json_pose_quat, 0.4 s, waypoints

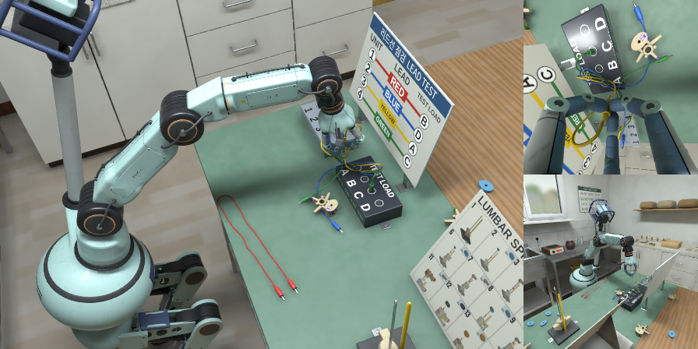R 635 -111 176, 20 0 -98, -65 74 -13, 6, tips 0 -14 133, 5 3 139, -10 9 133. Base. Camera 178 -1123 1322, 15 65 -74, 94 -32 -10
{"arm": {"position": [0.635, -0.111, 0.176], "rotation": [0.093, -0.356, 0.929, -0.034], "gripper": 0.006, "thumb": [0.000, -0.014, 0.133], "index": [0.005, 0.003, 0.139], "middle": [-0.010, 0.009, 0.133]}, "base": [0.000, 0.000, 0.000]}

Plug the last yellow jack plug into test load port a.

{"arm": {"position": [0.680, -0.097, 0.138], "rotation": [0.150, -0.332, 0.931, -0.034], "gripper": 0.000, "thumb": [0.000, -0.007, 0.128], "index": [0.001, 0.002, 0.135], "middle": [-0.003, 0.001, 0.125]}}
